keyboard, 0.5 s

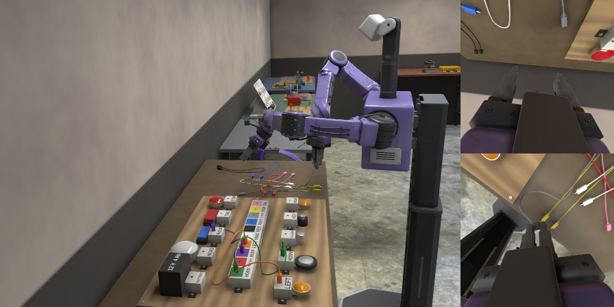R 346 597 1778, -7 100 -5, -64 0 77, 12. L 46 576 1854, -58 79 21, -35 0 -94, 67. Base. Camera 749, -1 29 96, 100 4 0

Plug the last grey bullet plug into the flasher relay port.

R> x12 L> a7 f51 s19 i1 q13 j8 x36
